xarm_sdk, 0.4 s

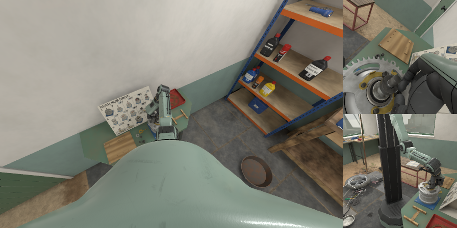R 611 104 144, 3 -9 -100, -38 92 -9, 0, tips 22 42 129, 25 69 131, 8 52 82, -13 48 73. Base. Head -3 58. Camera 98 -4 992, 53 -3 -85, -5 -100 0
arm.set_servo_cartesian([610.8, 104.4, 144.0, -174.7, 0.0, -157.5])
arm.set_gripper_position(0)
arm.move_thumb(21.9, 41.9, 129.0)
arm.move_index(24.7, 69.1, 131.1)
arm.move_middle(8.2, 52.4, 82.2)
arm.move_ring(-13.4, 48.2, 73.4)
base.move(0.0, 0.0, 0.0)
head.move(-3.1, 58.1)

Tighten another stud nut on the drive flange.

arm.set_servo_cartesian([611.7, 102.4, 142.8, -175.1, 0.2, -181.3])
arm.move_thumb(23.8, 51.2, 124.5)
arm.move_index(25.7, 60.7, 126.6)
arm.move_middle(8.2, 52.5, 76.5)
arm.move_ring(-13.4, 49.3, 69.9)
